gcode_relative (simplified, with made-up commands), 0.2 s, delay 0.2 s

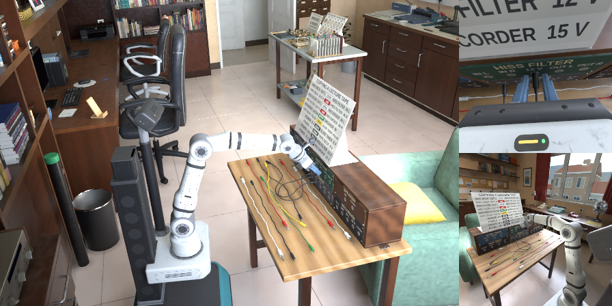R 702 40 882, 66 11 -75, 16 -99 0, 24. Camera 257 -1567 1862, 3 88 -47, 100 -7 -7

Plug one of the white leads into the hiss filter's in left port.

G91 G1 X-9.9 Y-1.6 Z8.4
